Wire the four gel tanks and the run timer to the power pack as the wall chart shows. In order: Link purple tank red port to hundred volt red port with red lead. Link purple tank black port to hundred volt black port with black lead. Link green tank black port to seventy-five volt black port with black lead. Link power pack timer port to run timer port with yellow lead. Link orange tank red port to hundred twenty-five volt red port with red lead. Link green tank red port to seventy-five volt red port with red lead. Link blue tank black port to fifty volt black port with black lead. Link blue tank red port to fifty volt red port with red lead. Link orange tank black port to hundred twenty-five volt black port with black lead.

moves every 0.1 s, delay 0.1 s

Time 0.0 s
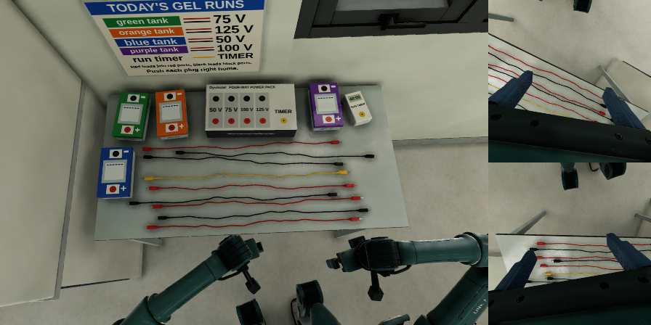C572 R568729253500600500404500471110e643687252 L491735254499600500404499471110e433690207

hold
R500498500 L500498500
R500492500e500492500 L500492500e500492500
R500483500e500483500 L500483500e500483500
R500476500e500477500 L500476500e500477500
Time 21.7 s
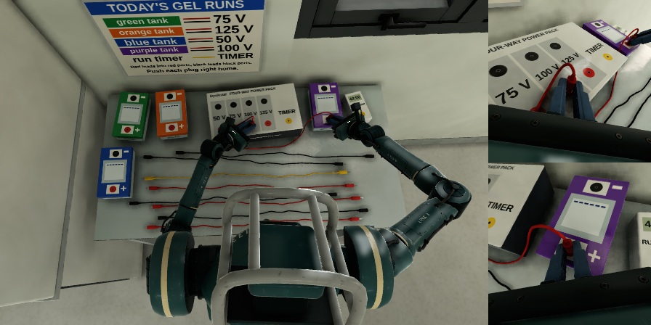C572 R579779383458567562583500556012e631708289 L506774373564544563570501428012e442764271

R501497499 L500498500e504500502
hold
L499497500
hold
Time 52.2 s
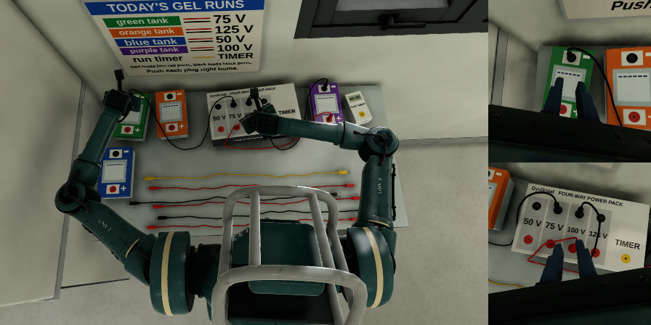C572 R506748369485585550584484552021e588698322 L394755386479587545594531484021e389702287

R535497478491490486500 L506484475487511509500
R537499480490491486500 L507486474487511509500
R538501481490491486500 L508490472487512509500
R538502482491490486500e518489494 L507494471487512508500
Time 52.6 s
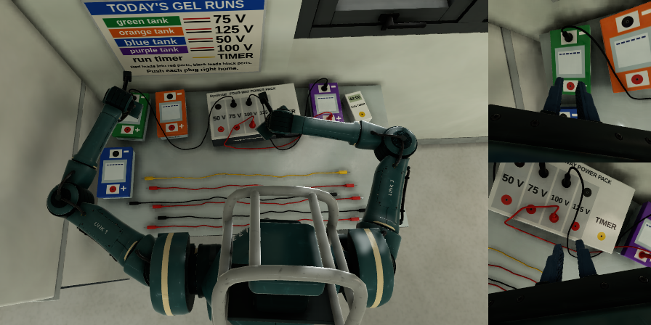C572 R521748361497593538572476565021e596693320 L397749375474591533585538463021e387698285

R538504482491490486500e517489493 L507499470488512508500e497497497
R538504482490491486500 L507502470488511509500e496495494
R538505483490491487500 L507506470487512509500e497494496
R538505484491490487500 L508507472487512509500e498496497
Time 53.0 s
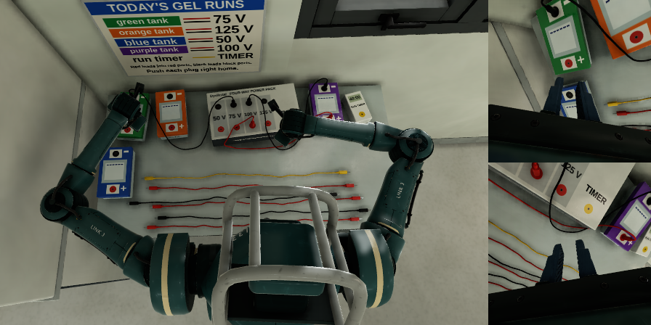C572 R537749353511596525557473578021e603690317 L400750362467592522571540442021e385696282

R538506484491490486500 L507510472487511508500e499501498
R538506484491491486500 L507512472487511508500
R538507485491491486500 L506513473487512509500
R539508485491491486500 L506513474487512509500
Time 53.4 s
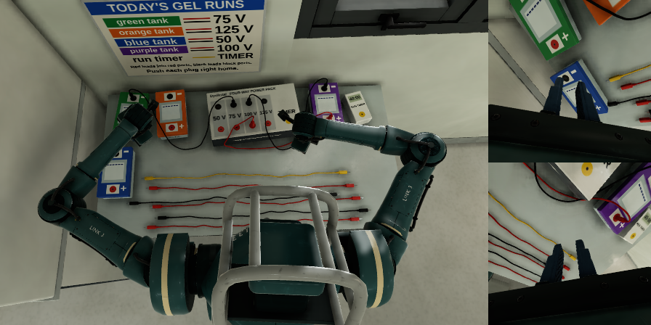C572 R553752347527595516540474588021e609688313 L403754350458590511555535424021e385697281

R539508486491491487500 L506515475487511509500
R538509486491491487500 L506516475488511509500
R537510487491490486500 L506517476488512509500
R536512487491490486500 L505517477487512509500
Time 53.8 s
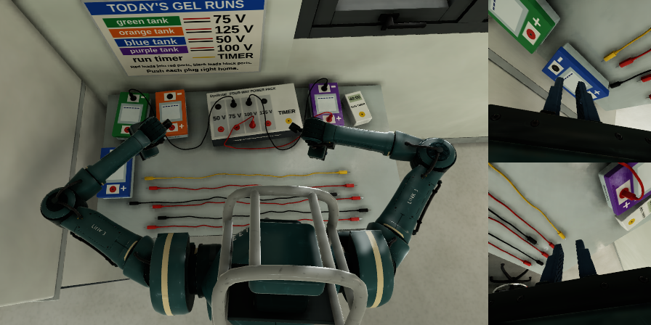C572 R570756341543590509522480595021e614689310 L405761339447585504536527411021e385699282

R535515487491491487500 L505518478487511508500
R534518488491491487500 L505520479487511508500
R531522489491491486500 L504522482487512509500
R526527491492491486500 L503524484488512509500
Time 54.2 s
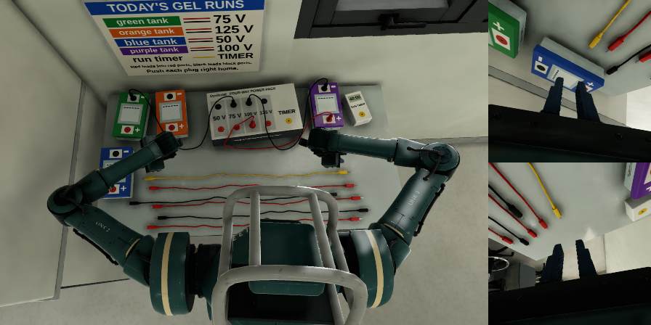C572 R584763336559581504506490599021e617691308 L407769331437578498518512402021e387702285

R518535494492491488500 L502528489489510508500
R511539497493492490500e482519512 L501531492490508507500
R505534498495495493500 L500527496494505504500
R502524499 L500519499
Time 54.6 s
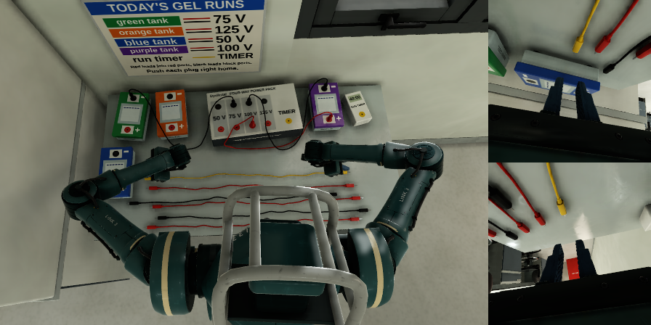C572 R589779334571571503495501600021e611699312 L407782327429571497505500400021e392708289

R500512499 L500509500500501500500
hold
hold
hold
L502506508500500500479
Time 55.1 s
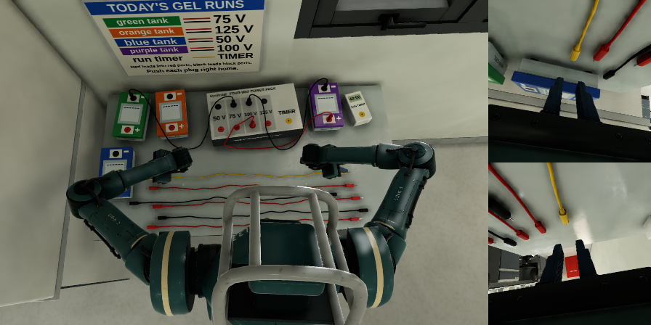C572 R590781334570571503495500600021e610700312 L408783327429571497504500400021e392709289

L505514515500501500500
L505523514
L503528508
L501527503500501500500
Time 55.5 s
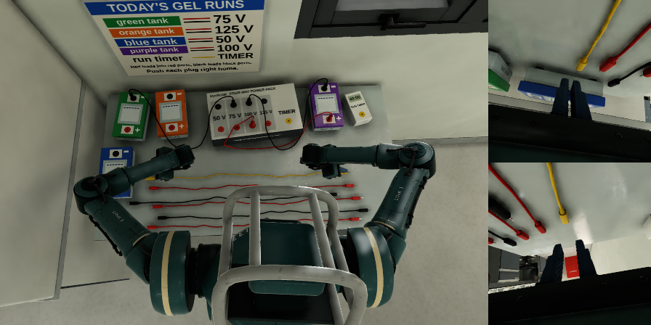C572 R590781334570571503495500600021e610700312 L409790332429570498503500400000e397714294

L498523501
L489513500500501499500
L479504500
R500500500 L471500499
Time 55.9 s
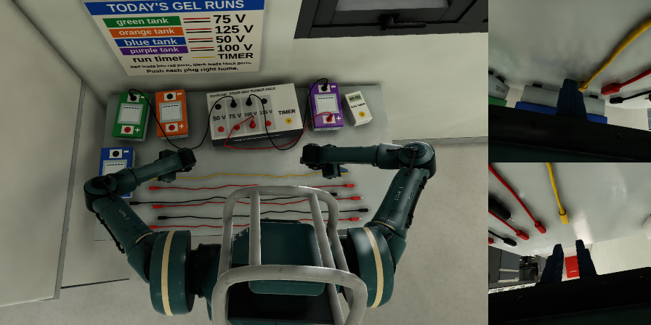C572 R590781334570571503495500600021e610700312 L406798332429571498502500400000e397716292

L470500499
L472500500
L479499499
L497497497
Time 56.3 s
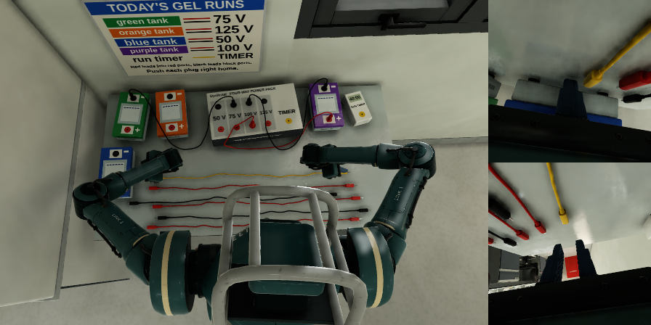C572 R590781334570571503495500600021e610700312 L394798332430571498502500400000e392713288

L516494495
L525489493
L525484492e502495505
L523480492e501492505
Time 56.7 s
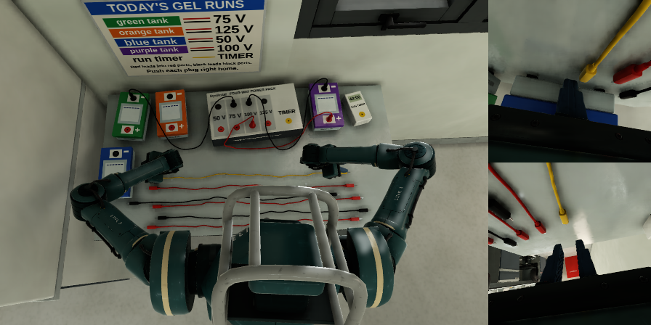C572 R590781334570571503495500600021e610700312 L400794330430571499502500400000e393712289

L521478492500500500521
L516478494
L511480497
L505488499
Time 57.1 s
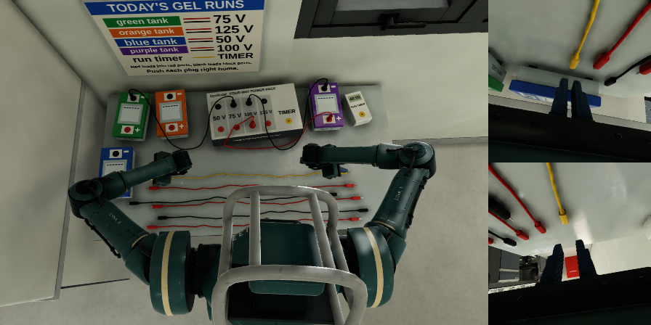C572 R590781334570571503495500600021e610700312 L408785327430571499502500400016e392709290

hold
L500499500
hold
R501502500 L499501501
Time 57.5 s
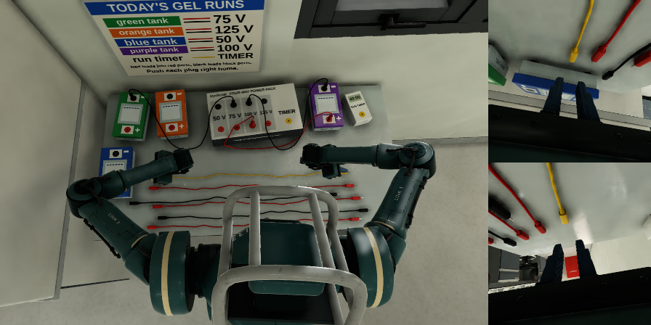C572 R589781334570571503495500600021e610700312 L409783327430571499502500400021e392709290

R505510499 L494510500
R508519499500502500500 L490519500
R507527499 L491528500500500501500
R504530500500502500500 L495531500
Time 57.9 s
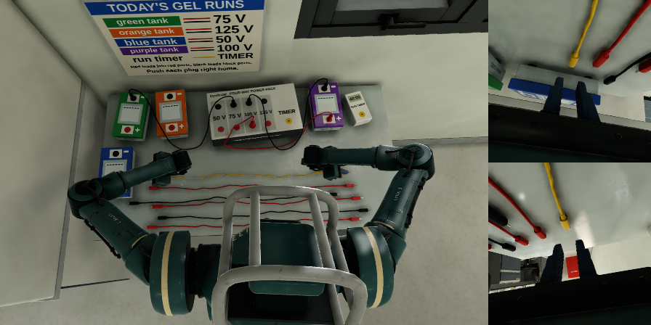C572 R592788334570571502497500600021e610704312 L406790327429571498502500400021e393711290

R502525500 L498526500
R500517499 L499516500
L500507500
R500502500 L500502500
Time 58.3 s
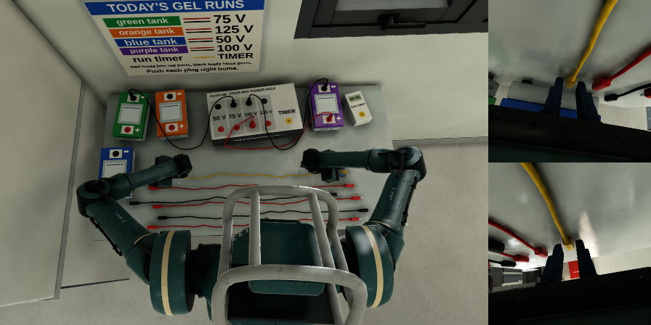C572 R592796334571571501498500600021e607709312 L405798327429570499502500400021e395715291

hold
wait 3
R500502500 L500501500
R500504500500500500479 L500503500500500500479
hold
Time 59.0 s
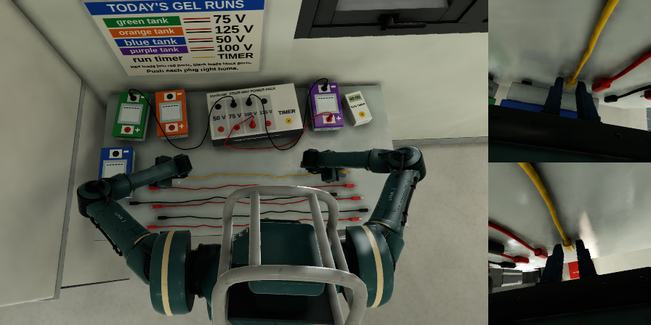C572 R592796334570571501498500600021e607709312 L405798327429570499502500400021e395715291

hold
hold
R499500500 L501500501
R498495500500501500500 L505491501500500499500
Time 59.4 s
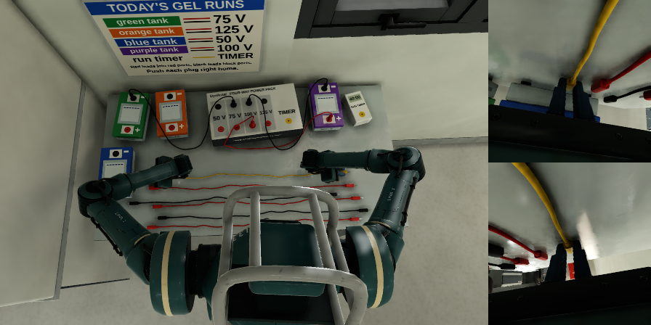C572 R592797334570571502498500600012e607709312 L405798326429570498502500400012e395715291

R497489500502501502500 L511479501501499497500
R497481500504504505500 L519466502504497494500
R496476500506507509500 L528459504506495491500
R495474501508509511500 L535460507507493489500
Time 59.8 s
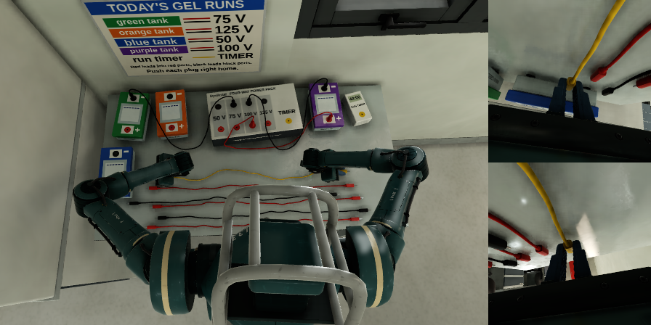C572 R591791334567574502502496600012e612704310 L412788327434575500505504400012e393710290

R495474501510510513500 L540465508508492487500
R496474503510511513500 L543470510508491486500
R498474504510511513500 L545473511508492486500
R500475507510510514500 L546476512508492486500
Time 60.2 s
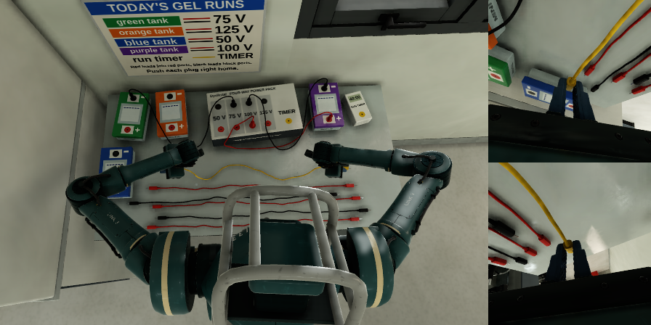C572 R589780334552585504518484597012e622698302 L428773331449586502518513403012e394707293

R502476509510510514500 L546477513509492486500
R504479513510511514500 L547478513509492485500
R507483516510511513500 L548479513509492485500e514496515
R511487519510510513500 L548480514508492486500
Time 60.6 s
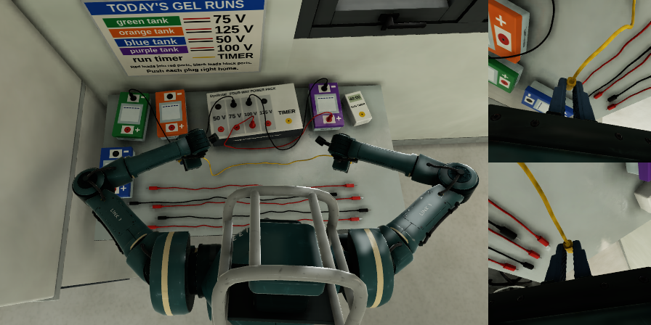C572 R590770339535593511536476590012e631694292 L448764336467594508533519407012e400706299

R513491521510510514500 L548481514508492486500
R514494521510510514500 L548482514509492486500
R514496521510510513500 L548483514509491486500
R515498521510510513500 L549483514509492485500
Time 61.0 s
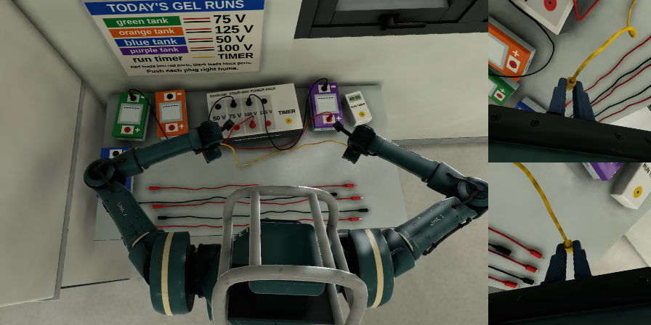C572 R596767347519596520554473580012e636693283 L468756342485597517548522415012e408706306

R515499521510510514500 L549484514509492485500
R515500521511510514500 L549485515509492486500
R515501521511511513500 L549486515509492486500
R516502521510511513500 L549487516509492486500
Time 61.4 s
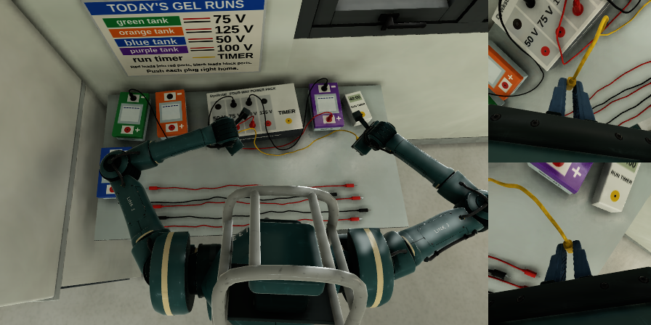C572 R602766356503594533570474566012e639694276 L489749348503596528562521424012e417708311

R515502521510510514500 L549488516509492486500
R515503521510510514500 L550491516509492486500
R515504521510510513500 L550494517509492485500
R515504521511510513500 L550499518509492485500
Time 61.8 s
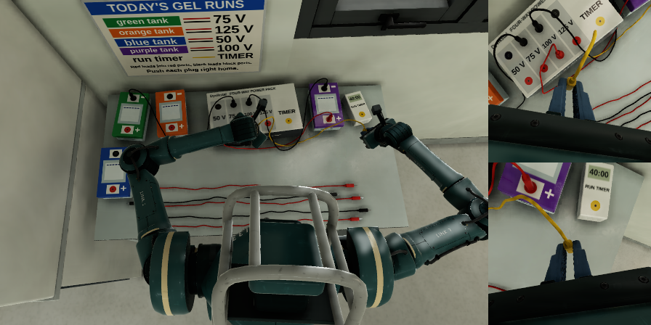C572 R608767365491588546584481551012e641696273 L510745354518590541574515435012e430711316

R515505520511511513500 L548506519509492486500
R515506520510511514500 L542519519509491486500
R513508520510510513500 L535531520509492486500
R511511519508508511500 L524542518508494488500
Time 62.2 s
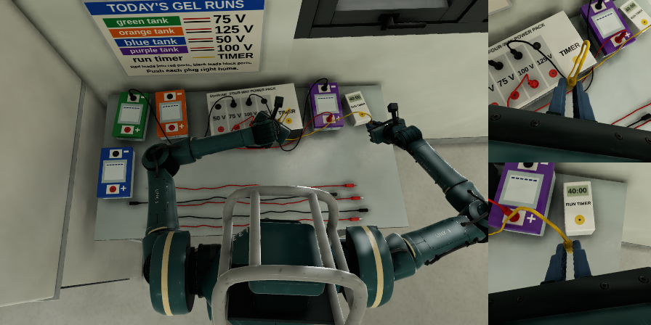C572 R615770374483577561593493535012e640698273 L529749362529579554584506446012e441719316

R508514516506506508500e495506512 L515546515506495492500
R505513511504503504500 L507539511504497496500
R502510505502501501500 L503527507502499498500
R501506501 L500514503
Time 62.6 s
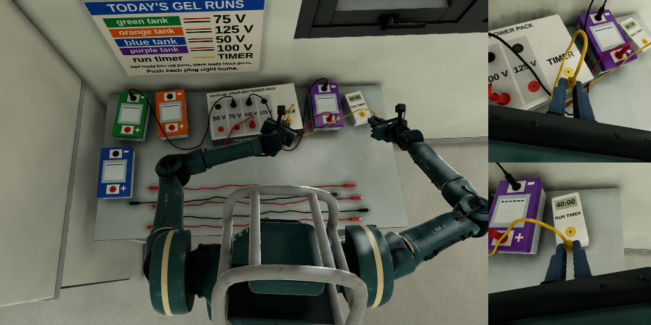C572 R617775380480571568596499529012e639701277 L536765368534571561587500451012e445728312

hold
hold
hold
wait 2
L499501501
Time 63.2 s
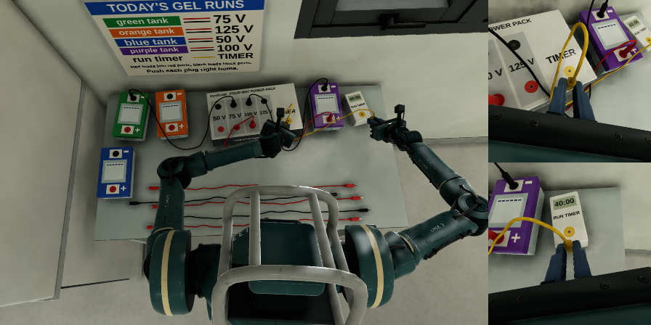C572 R617776380480571568596499528012e639701277 L536767368534571561587500451012e445729312

hold
hold
hold
R497502510501500501500 L504502508
R494503519 L508503516501500500500
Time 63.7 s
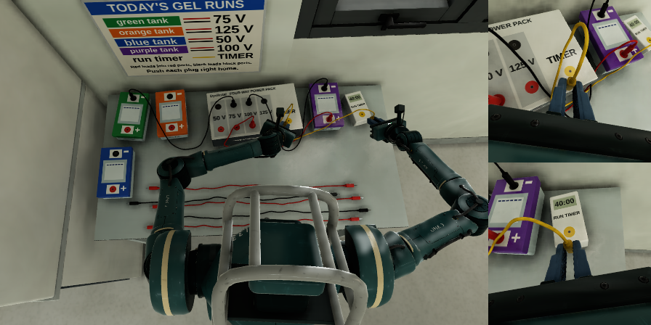C572 R617776381480570568596500528012e638701278 L536768369534571561587500451012e446729312

R493505523501501501500 L511504519
R494504521 L510504518501500499500
R496504515501500500500 L507503513
R497504510 L504504508
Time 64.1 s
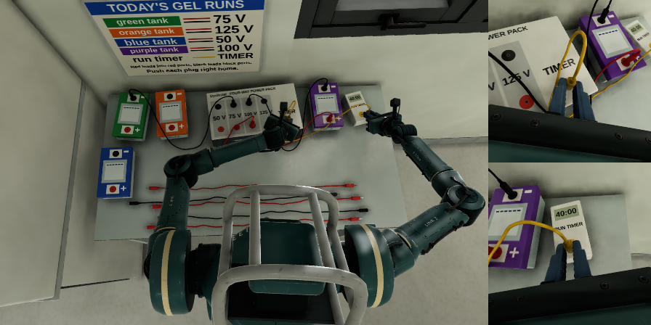C572 R614778389480569569596500528012e634705285 L540769376535570562587500451012e452728313

R499505505 L502505503
R500505502 L501506501
R500505500 L500506500
R500505499 L500505500
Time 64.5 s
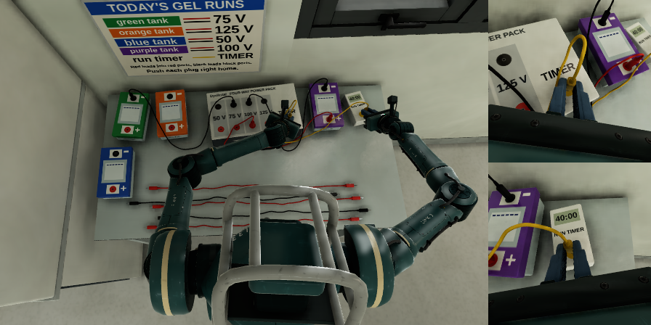C572 R614780391480569569596500528012e633706287 L540771378535570562587500451012e453729312

R500504500 L500505499
hold
hold
hold
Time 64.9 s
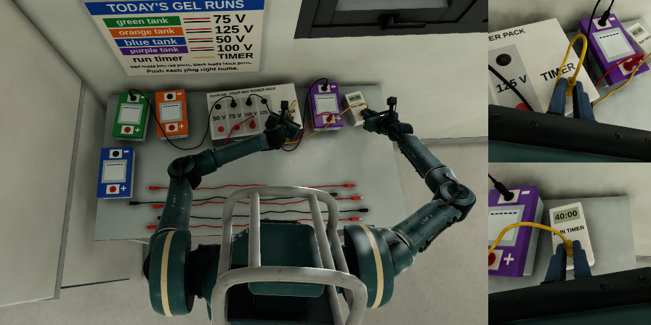C572 R614781391480569570596500528012e633707287 L540771377535569563587500451012e453729312

L500502500
L500498500
L500497499
L500497499
L500501499
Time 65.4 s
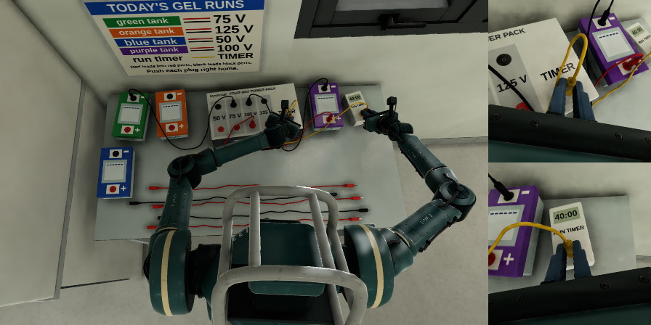C572 R614781391479569569596500528012e633707287 L540771377535570562587500451012e452728313

L500504500
L500505500
L500504500
hold
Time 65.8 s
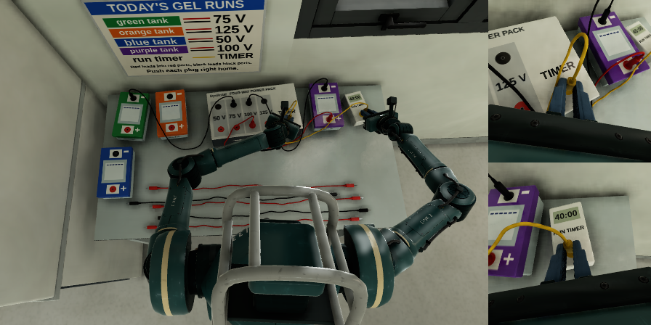C572 R614781391479569569596500528012e633707287 L541772377535570562587500451012e453729312

hold
hold
R500505500 L499505500
R500508500 L500509500
R500512500 L500512500
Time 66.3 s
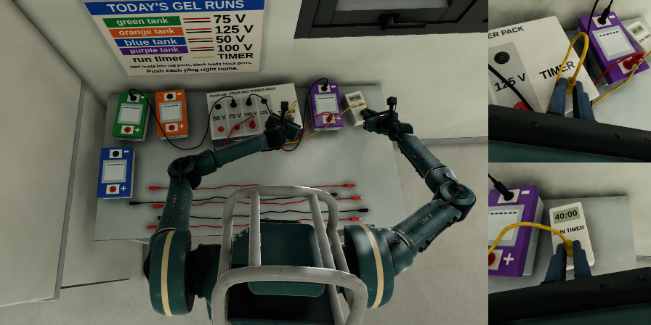C572 R614781391480569570596500528012e632708287 L541772377535569563587500451012e453730312

R500514499 L499515500
R500515499 L499515500
R500517499 L499517500
R500517499 L499517500
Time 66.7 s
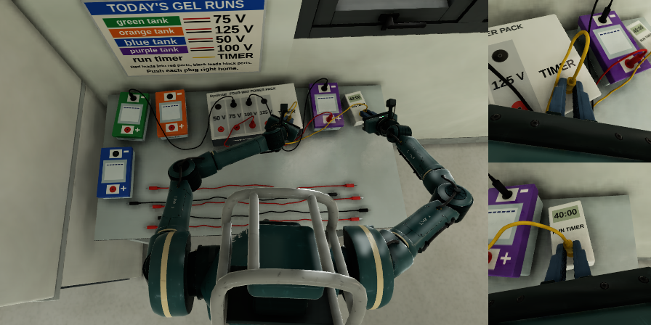C572 R614783391480567571596500528012e632710287 L541775377536568564587500451012e453731311

R500512499 L499512500
R500506499 L499506500
R500500500 L499500500
R500499500 L499499500
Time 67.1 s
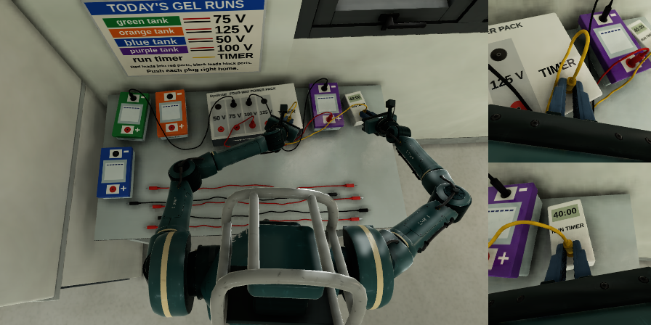C572 R614783391479568571596500528012e632709287 L541775377536569563587500451012e453731311

hold
hold
R500499499500500500510 L499498500500500501510
R500499499500500500509 L499498500500500501509
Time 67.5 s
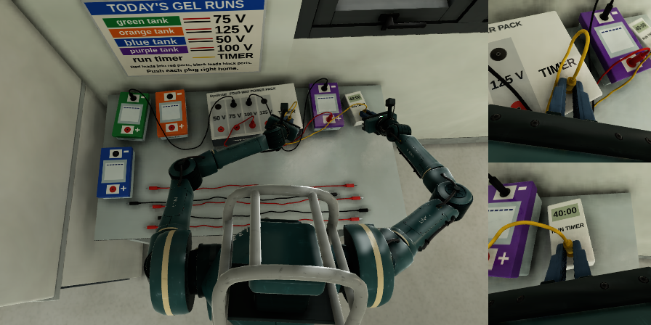C572 R614783391480569570596500528012e632709287 L541775377535570562587500451012e453730311

hold
hold
hold
L501500500
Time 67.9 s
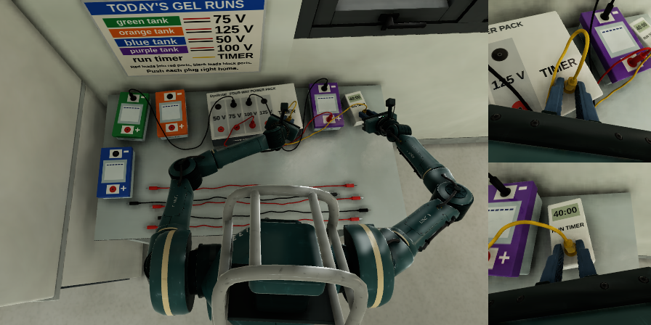C572 R614783391480569570596500528021e632708287 L540774377535570562587500451021e453730312

R501496498 L499496496
R502488493499499499500 L495487490499500501500e489494504
R504478486497497496500 L489476482498502504500e483487507
R505471480494494492500 L484467474495505508500
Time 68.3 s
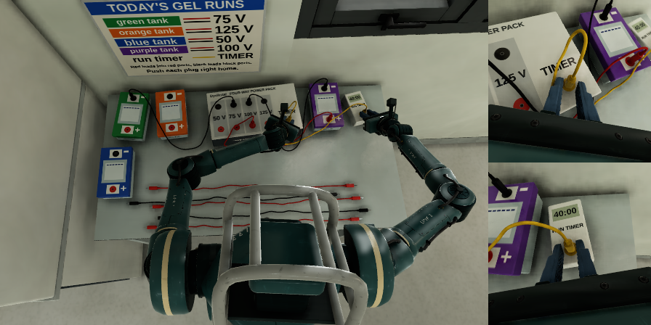C572 R615780389480570569596499529021e635704284 L539771374534571562587501451021e449728313

R506467477492492489500 L479464469493507511500
R506467475490491488500 L475466468492508513500
R505468475490490487500e509480484 L470472469491508514500
R504468475490490486500 L465477470490508514500
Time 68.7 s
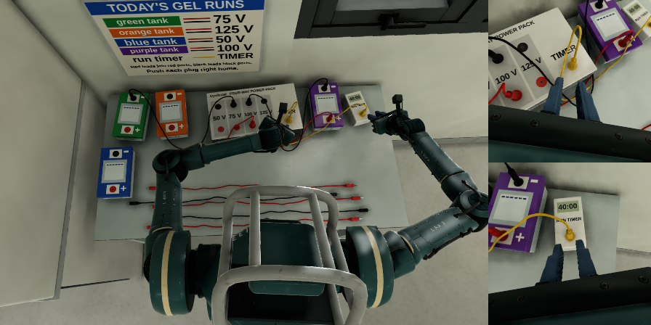C572 R618764378485581556590487542021e639695277 L528756360526583550580511441021e440718316

R503469474489489486500 L459483471490508514500
R502469473489489486500 L456488473491509515500
R499471472489489486500 L453492475491509515500
R496473470489490486500 L451496477491508515500
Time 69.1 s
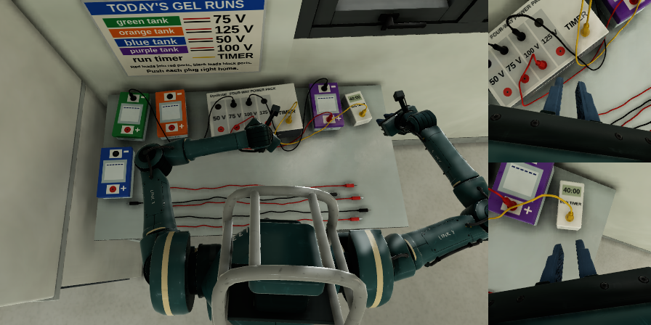C572 R619753368494590544580478556021e641691271 L512751350515591539570518431021e429711316

R492476468489490486500 L450499479490508514500
R488479466489490486500 L449501480490508514500
R484483466489489487500 L449502480491508515500
R482487466489489487500 L449504480491509515500
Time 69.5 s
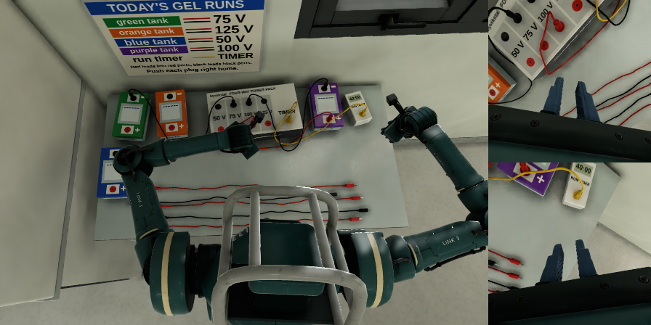C572 R615743354508595531566472570021e642689269 L491750341499597526558522421021e417707312

R480491465489489486500 L449504481491509515500e475488487
R477495465489490486500 L448505482491508515500e473480486
R476499466489490486500 L448506483491508515500e475475486
R476504467489489486500 L449507484490508514500e477477485
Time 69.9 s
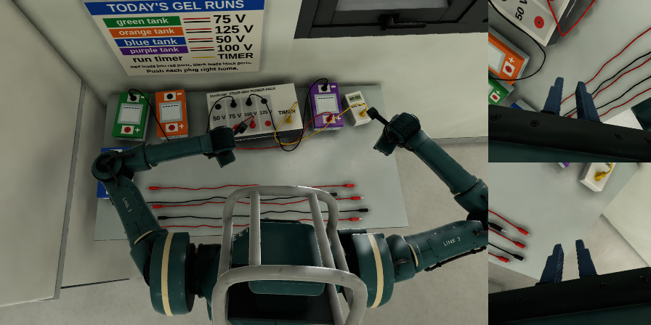C572 R607740340523595519549472582021e641688272 L469752334481597516543523413021e406699306

R477510469489489487500 L449508484491508514500e480484484
R478516471489490487500 L449509484491508514500e480485483
R481522475489490486500 L450509484491508515500e481489483
R485529479489490486500e483502534 L450510485491508515500e483493484
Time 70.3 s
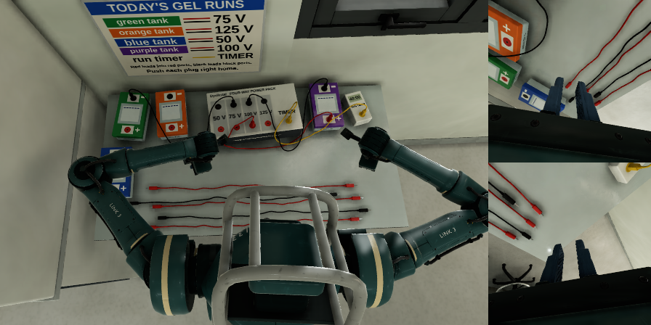C572 R597745327540591510531477592021e637688282 L448755327463593506528518406021e397693298

R491534485489490487500e481505533 L451513485491508515500e485492485
R495537490490490487500 L451515486492508514500e487495485
R498538493490490487500 L454519487492508514500e489501488
R499538495490490486500 L457526487491508515500
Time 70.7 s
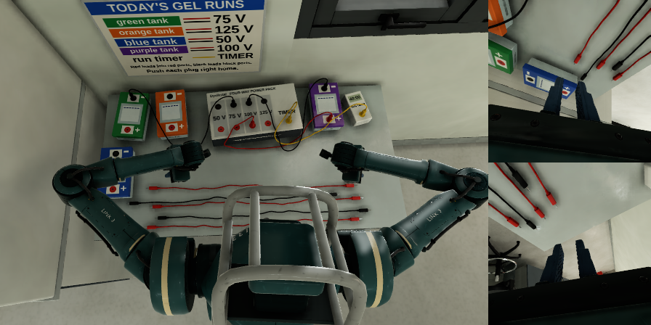C572 R594759322557582504513487598021e628691296 L427761321445583501513510401021e391691292

R501539498490490488500 L466534490492507514500
R501540499492492490500 L477542494494506511500
R501536499495495493500 L488542497496504507500
R500526499 L495532499498502504500
